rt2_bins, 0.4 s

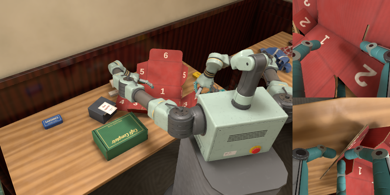R 411 -23 890, 7 20 -98, 22 95 21, 18, tips 0 -20 133, 14 8 132, -14 8 133. L 593 243 827, -17 -74 -65, -44 64 -63, 90, tips 0 50 146, 47 -27 147, -47 -27 147. Base. Camera -541 458 1796, 73 -14 -67, -18 -98 0

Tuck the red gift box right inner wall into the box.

0 128 128 127 128 128 128 248 128 133 128 124 126 128 131 125 128 128 128 128 128 128 128 48 128 128 128 128 128 128 128 128 128 128 128 128
